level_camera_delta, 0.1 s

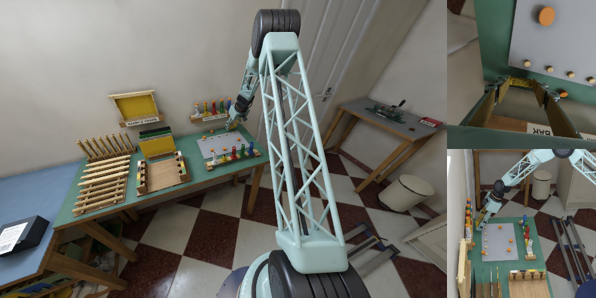R 68 666 1055, -21 88 43, -88 3 -47, 67. Camera 710, 0 66 75, 100 0 0

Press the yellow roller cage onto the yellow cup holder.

R483491442492469494492
